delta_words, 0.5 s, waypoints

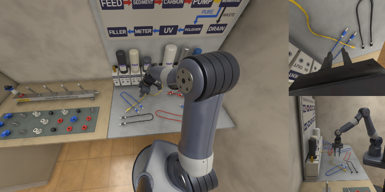R -25 562 423, -35 93 1, -2 0 -100, 31. Base. Head 23 54. Camera 678, 0 81 58, 100 0 0

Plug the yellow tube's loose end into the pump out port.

R left 79 down 46 near 56 tipnear 1 ccw 40 B500500500 E499499
